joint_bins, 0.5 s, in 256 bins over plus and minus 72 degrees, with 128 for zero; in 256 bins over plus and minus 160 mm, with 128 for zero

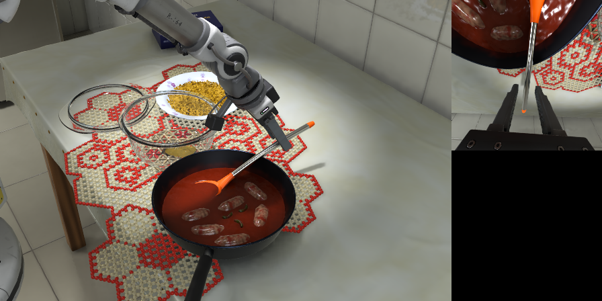R joints -31 44 7 91 -9 15 4, 553 391 98, 39 32 -86, -62 78 0, 34. Torso joints 229. Camera 601 -445 718, -14 77 -62, 98 18 0

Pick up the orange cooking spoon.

127 133 127 124 128 127 128 108 128
